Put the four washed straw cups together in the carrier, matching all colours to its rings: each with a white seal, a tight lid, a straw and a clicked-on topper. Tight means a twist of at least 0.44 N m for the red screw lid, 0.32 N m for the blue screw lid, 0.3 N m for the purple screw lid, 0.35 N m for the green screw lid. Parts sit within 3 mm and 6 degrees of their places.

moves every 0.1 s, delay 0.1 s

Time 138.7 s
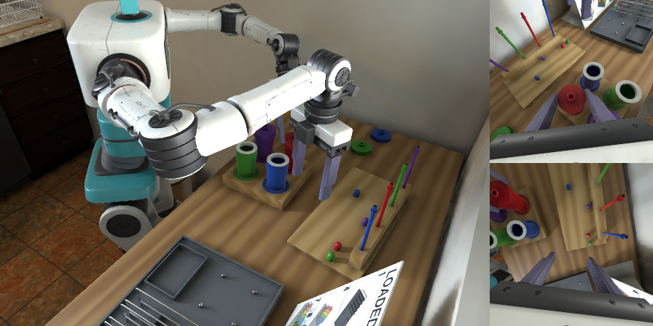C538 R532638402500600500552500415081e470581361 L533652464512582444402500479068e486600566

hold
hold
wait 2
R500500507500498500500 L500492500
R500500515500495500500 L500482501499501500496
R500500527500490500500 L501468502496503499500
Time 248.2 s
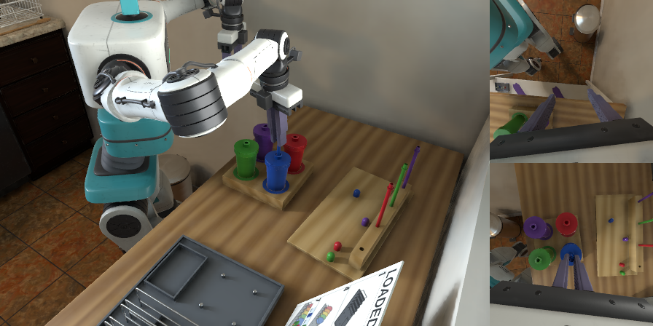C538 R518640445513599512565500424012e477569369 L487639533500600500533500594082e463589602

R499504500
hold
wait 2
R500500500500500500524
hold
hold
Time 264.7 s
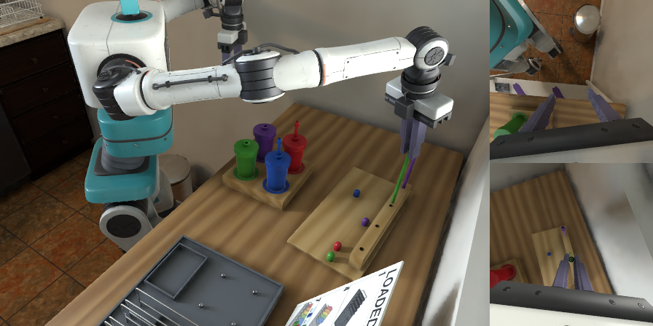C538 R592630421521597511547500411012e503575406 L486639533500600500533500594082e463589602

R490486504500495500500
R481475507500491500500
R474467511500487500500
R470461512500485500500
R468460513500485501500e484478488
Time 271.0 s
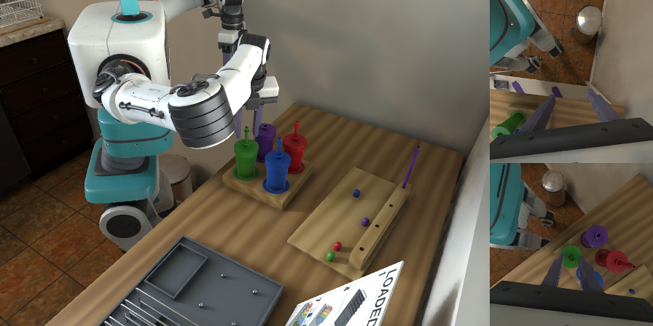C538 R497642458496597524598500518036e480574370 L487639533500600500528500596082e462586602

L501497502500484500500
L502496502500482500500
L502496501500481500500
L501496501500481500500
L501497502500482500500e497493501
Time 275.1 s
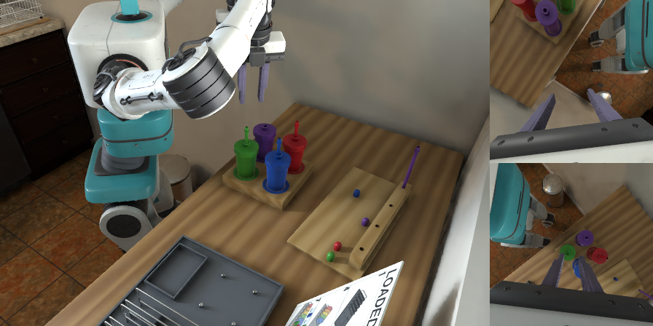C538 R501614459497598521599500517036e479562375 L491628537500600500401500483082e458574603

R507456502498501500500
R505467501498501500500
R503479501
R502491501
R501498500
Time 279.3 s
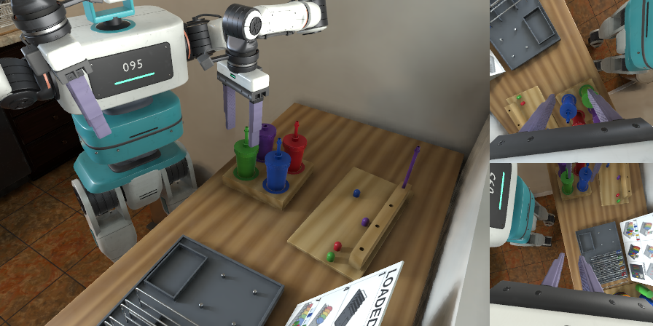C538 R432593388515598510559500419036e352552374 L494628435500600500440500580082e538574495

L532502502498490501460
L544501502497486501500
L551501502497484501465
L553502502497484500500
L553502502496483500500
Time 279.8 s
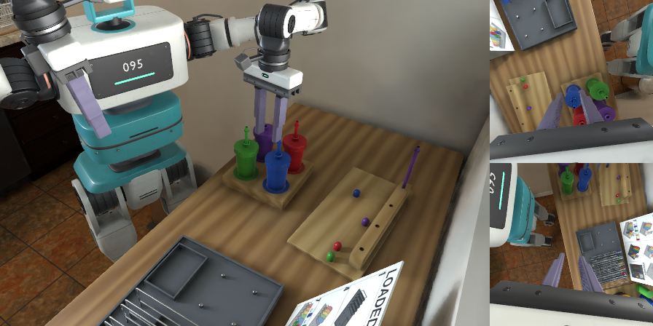C538 R432593388515598510559500419036e352552374 L513628436498600496425501566042e540579506

L553502502496482500500
L553502502497482500500e500504515
L553502502497483500500e499501513
L553502501496483500500
L554502502496482500500
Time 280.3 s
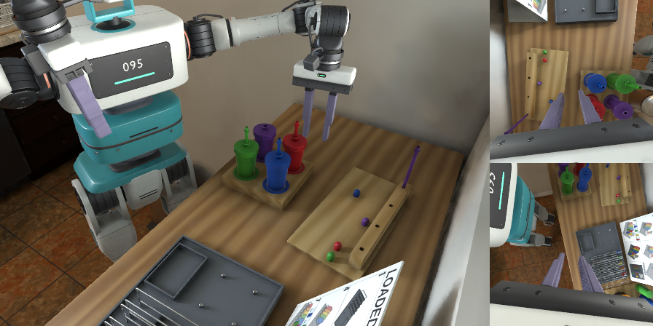C538 R432593388515598510559500419036e352552374 L542630437499599490408503538036e541582516

L554501501496482500500
L553501501496482500500
L553501501496482500500
L554501501496483500500
L554501501497483500500
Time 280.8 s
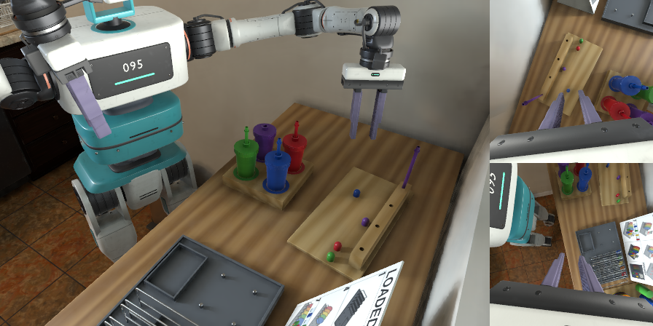C538 R432593388515598510559500419036e352552374 L572631438501598483400502505036e541584516

L553502501497483500500
L550501500496484500500
L546501500497486499500
L534501500498490499500
L521500499499493499500
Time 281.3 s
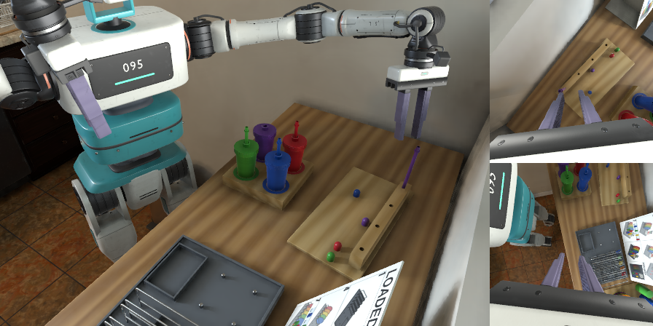C538 R432593388515598510559500419036e352552374 L599632440505597478403499475036e541583502

L511499498499496499500
L506499498
hold
hold
hold
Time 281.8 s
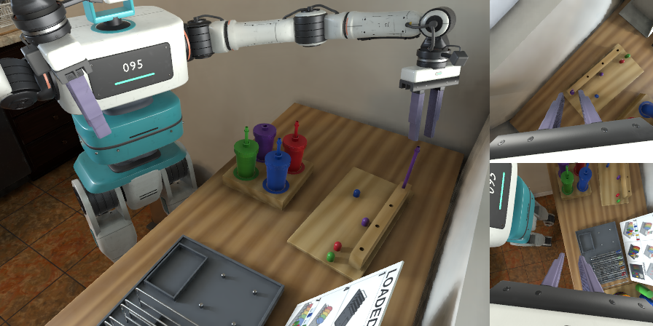C538 R432593388515598510559500419036e352552374 L606632439507597477405499468036e540582495

hold
hold
L500507498
L499515496500499500500
L499522497
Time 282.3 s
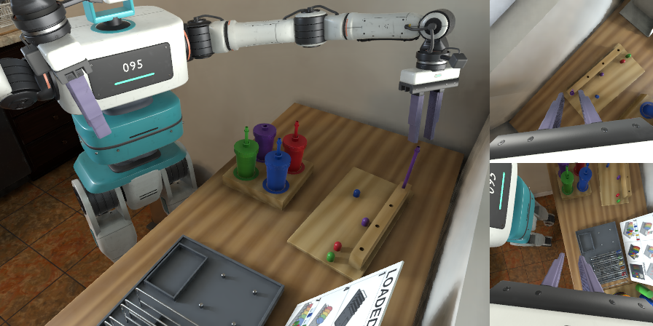C538 R432593388515598510559500419036e352552374 L606634439507597477405500468036e540583495

L499525499
L500519500
L500511500
hold
hold
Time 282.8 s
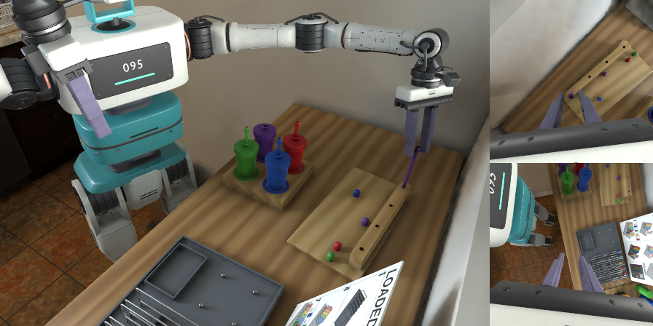C538 R432593388515598510559500419036e352552374 L605643438507597477405500467036e541588498

L500500500500500500464
hold
hold
hold
hold
hold
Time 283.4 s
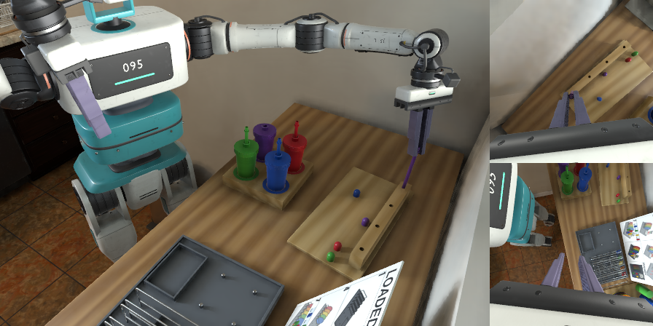C538 R432593388515598510559500419036e352552374 L605643438507597477405500467012e541588498

L500499500
L500492500
L500484500
L500476500
L500472500
L500478499
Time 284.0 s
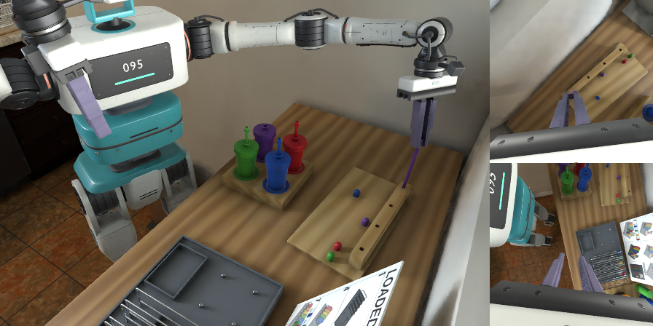C538 R432593388515598510559500419036e352552374 L605635438507597477405499467012e540585497

L500486500
hold
hold
L500500500
hold
L499499500
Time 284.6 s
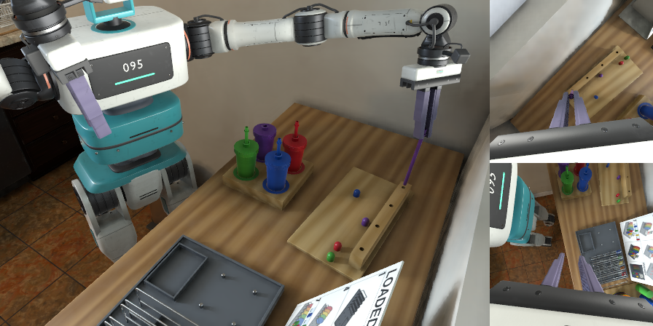C538 R432593388515598510559500419036e352552374 L605630438507597477405500467012e539581494

L493496500500502500500
L485491500500505500500
L472484499500510500500
L460478498500513500500e502493531
L454475498500515501500
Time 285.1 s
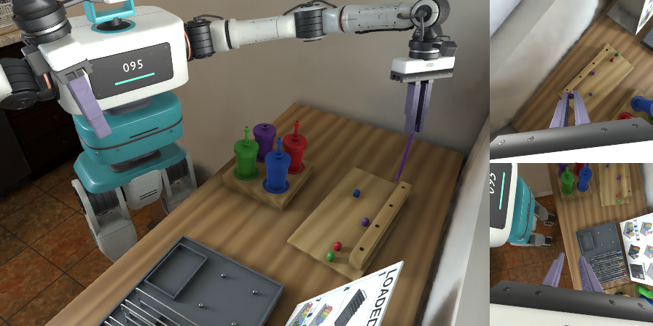C538 R432593388514598510559500419036e352552374 L596625438506597477403501477012e540581501

L452474499500516501500
L451475500500516501500
L450476502500516502500
L449479505500516502500
L448483508500517501500
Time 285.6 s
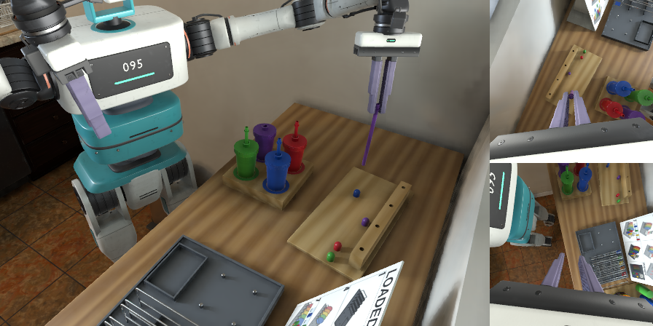C538 R432593388515598510559500419036e352552374 L570611438499597476400501506012e540578514

L448489513500517501500
L449494518501516502500
L451497524501516502500
L453499529500517501500
L456500533500517501500
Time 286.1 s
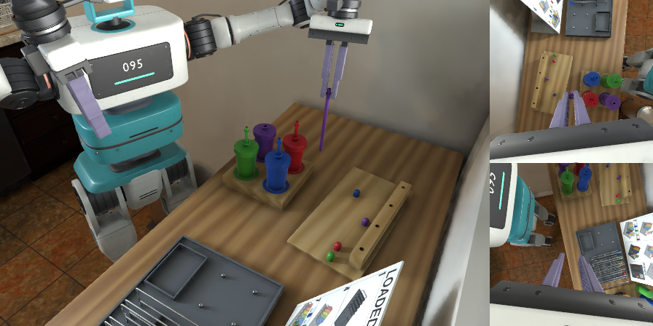C538 R432593388514598511559500419036e352552374 L543607448492597477407501536012e539580525

L458500536501516502500
L460499538501516502500
L463499540501516502500
L465499540501516501500
L468500537500515501500
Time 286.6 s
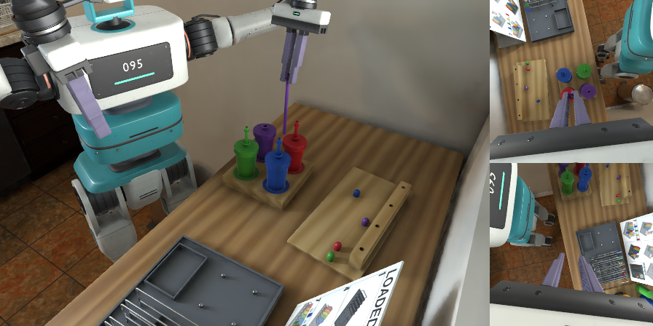C538 R432593388515598511559500419036e352552374 L522607468486597481421501562012e535585540

L476500528500511501500
L485499519501507502500
L491499510501504502500
L495500505501502501500
L498500503500501500500
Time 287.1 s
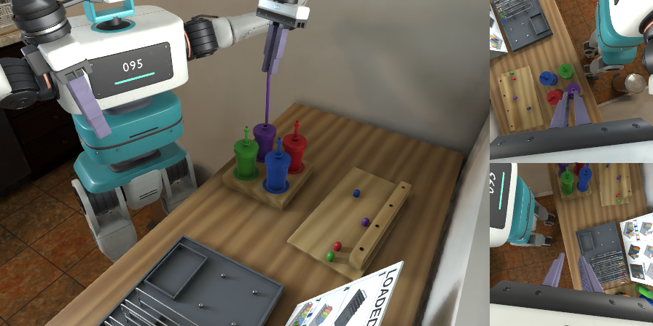C538 R432593388515598510559500419036e352552374 L512607480482597483431500573012e531589549

hold
hold
hold
hold
L499501499501500500500
L499503498
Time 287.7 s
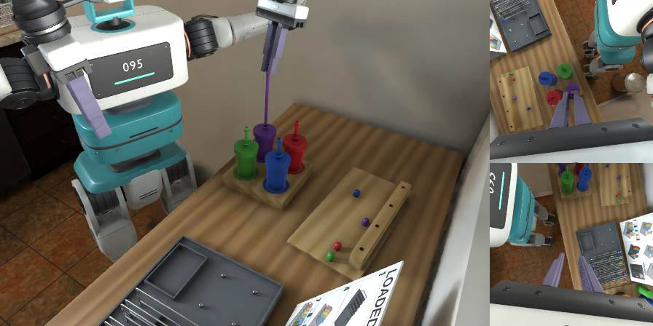C538 R432593388515598510559500419036e352552374 L512607480482597483432500573012e531589549

L499506498
L500508500
L500511500
L500515500
L500526500
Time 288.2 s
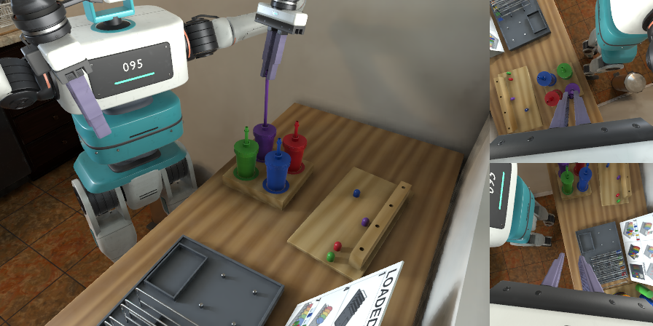C538 R432593388515598510559500419036e352552374 L511612479482597484432499573012e530590550

L500537500
L500543500e487513519
Re501502500 L500544500e487514517
L501541500
L500536500
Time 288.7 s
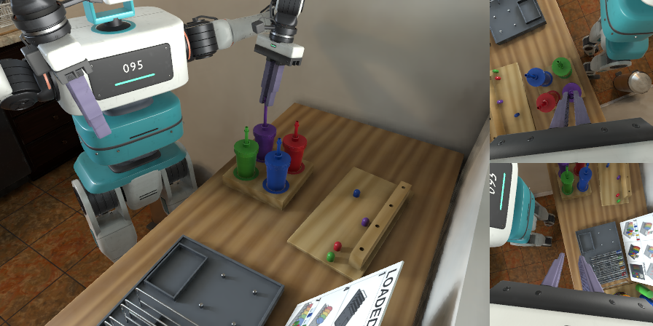C538 R432593388515598510559500419036e352553374 L511633479482597484432499573012e525596558

L500525501
L500512500
L500504500
L500501500
hold
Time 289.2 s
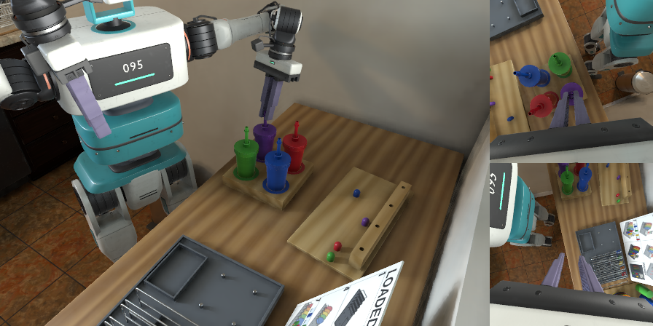C538 R432593388515598510559500419036e352553374 L511642480482597484432499573012e521598562

hold
L500500500500500500524
hold
hold
hold
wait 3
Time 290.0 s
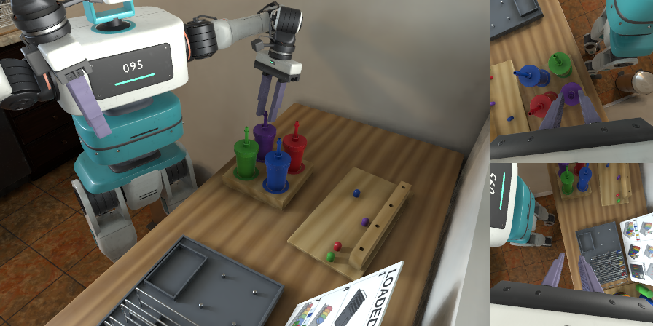C538 R432593388515598510559500419036e352553374 L511642480482597484432499573036e521598562

hold
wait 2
L500492500
L501481500500500500504
L503467498501497499500
L508458495502493498500
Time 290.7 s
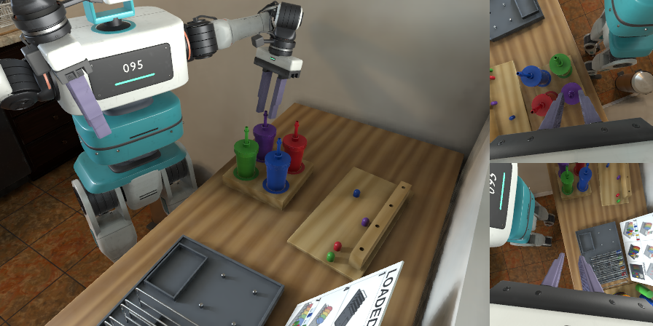C538 R432593388515598510559500419036e352553374 L511638480482597484432499573036e522597561

L522464486502490498500
L537477477503488498500
L545489472503488498500e517484469
L547496470503489498500e515485472
L548500471503489497500
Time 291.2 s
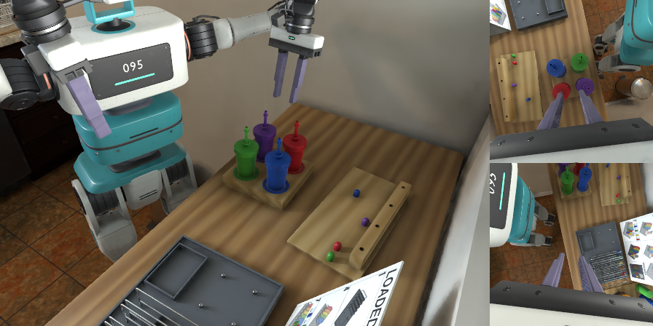C538 R432593388515598510559500419036e352553374 L526623471488598486420499560040e532590547

L548504471503489497500
L547511471503488497500
L546518473503488497500
L542527476503488497500
L537536478503488497500
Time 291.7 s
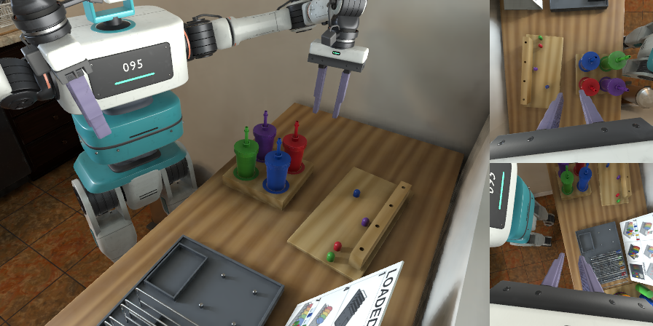C538 R432593388515598510559500419036e352552374 L551626455493599490409498541040e538585530

L531543482503488497500e504503482
L526548485503488498500
L523550487502489498500
L521552489502489498500
L520550490503489498500
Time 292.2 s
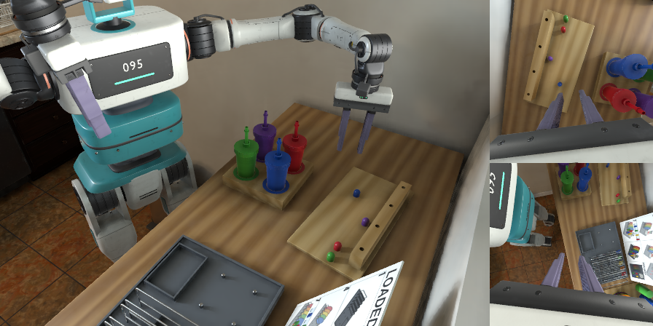C538 R432593388515598510559500419036e352552374 L566649446497600496402498520040e541588518

L518547490503490498500
L514536492502493498500
L509524496501496499500
L506513498500498499500
L503507499500499499500
